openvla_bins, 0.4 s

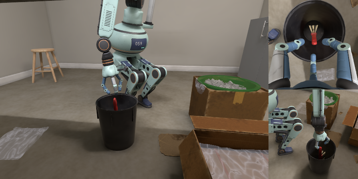R -109 9 830, 18 94 30, -66 34 -67, 57, tips 0 -36 147, 32 18 146, -32 18 146. Camera 618, -1 -94 -34

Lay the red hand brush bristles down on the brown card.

127 163 139 128 119 125 76 128 133 129 125 126 129 131 126 129
